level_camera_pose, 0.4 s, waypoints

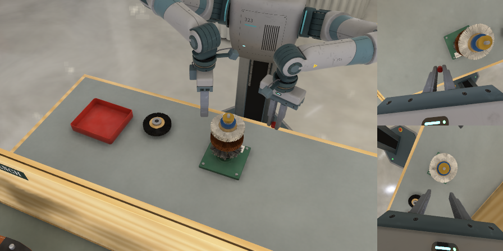R 27 794 809, 0 100 0, -1 0 -100, 60. L 256 844 769, -1 100 1, -79 -1 62, 17. Base. Camera 1082, -2 74 67, 100 3 0
R507699452500600500499500400060 L564711442499600501421499562017 B500500500

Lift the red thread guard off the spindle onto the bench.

R528702451500600500499500400060 L579736440500600500422500562000
